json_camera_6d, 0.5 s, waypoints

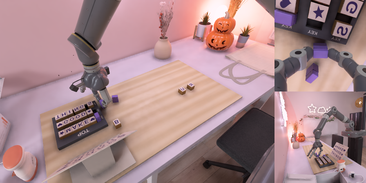R -162 41 657, 2 72 69, -70 -48 53, 24, tips 0 -24 176, 30 118 163, 0 23 178, -30 118 162. Base. Camera 510, -5 -75 -66
{"arm": {"position": [-0.162, 0.041, 0.657], "rotation": [-0.716, 0.492, -0.495, -0.698, -0.483, 0.529], "gripper": 0.024, "thumb": [0.000, -0.024, 0.176], "index": [0.030, 0.118, 0.163], "middle": [0.000, 0.023, 0.178], "ring": [-0.030, 0.118, 0.162]}, "base": [0.000, 0.000, 0.000]}

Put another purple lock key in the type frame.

{"arm": {"position": [-0.163, 0.029, 0.647], "rotation": [-0.716, 0.492, -0.495, -0.698, -0.483, 0.529], "gripper": 0.009, "thumb": [0.000, -0.019, 0.174], "index": [0.030, 0.108, 0.169], "middle": [0.000, 0.017, 0.176], "ring": [-0.030, 0.108, 0.170]}, "base": [0.000, 0.000, 0.000]}
